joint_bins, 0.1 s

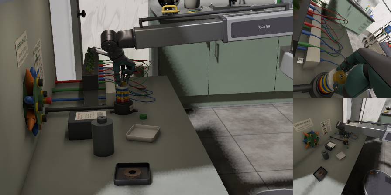R joints 6 85 320 -32 -104 118, 792 -176 940, 0 0 -100, -58 -81 0, 27, tips 15 24 122, 25 65 123, 6 67 123, -8 29 65, -17 31 57. Torso joints 705. Camera 906 1580 1486, -12 -94 -33, -99 13 -2

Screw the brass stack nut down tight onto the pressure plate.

127 128 117 122 142 106 73 128 128 128 128 129 128 128 129 128 128 128 128 128 128 128 128
